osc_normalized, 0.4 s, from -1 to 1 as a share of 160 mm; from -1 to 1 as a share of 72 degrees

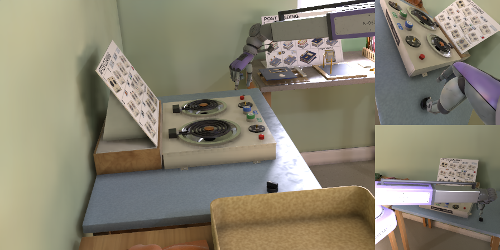R 632 -421 81, 1 0 -100, 77 64 1, 28, tips 15 15 122, 15 80 123, 6 36 87, -9 31 78, -18 32 70. Base. Camera 662 1344 662, 11 -91 -39, -99 -9 -8

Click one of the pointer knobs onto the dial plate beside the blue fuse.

[0.006, -0.101, -0.079, -0.002, 0.002, 0.078, 0.48, -0.001, 0.006, -0.002, 0.001, -0.016, 0.000, 0.000, 0.000, 0.000, 0.000, 0.000, 0.000, 0.000, 0.000, 0.000, 0.000, 0.000, 0.000]
